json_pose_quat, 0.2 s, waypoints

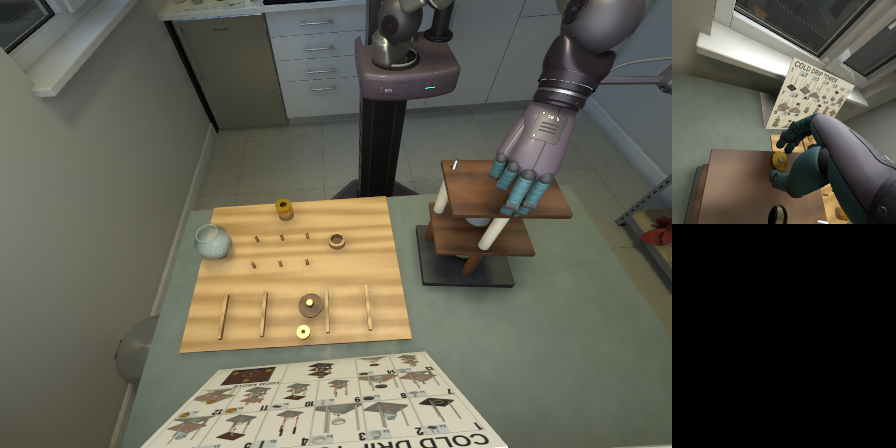R 662 89 284, -1 1 -100, 83 -55 -1, 32, tips 14 23 125, 23 70 126, 6 71 126, -10 40 63, -21 39 57. Base. Camera 957 -191 662, -58 -2 -82, 5 100 -5
{"arm": {"position": [0.662, 0.089, 0.284], "rotation": [0.007, -0.881, -0.474, 0.002], "gripper": 0.032, "thumb": [0.014, 0.023, 0.125], "index": [0.023, 0.070, 0.126], "middle": [0.006, 0.071, 0.126], "ring": [-0.010, 0.040, 0.063], "little": [-0.021, 0.039, 0.057]}, "base": [0.000, 0.000, 0.000]}

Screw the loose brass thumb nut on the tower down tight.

{"arm": {"position": [0.661, 0.090, 0.285], "rotation": [0.002, -0.707, -0.707, 0.004], "gripper": 0.033, "thumb": [0.015, 0.023, 0.125], "middle": [0.006, 0.070, 0.126], "ring": [-0.010, 0.040, 0.065], "little": [-0.021, 0.039, 0.059]}}
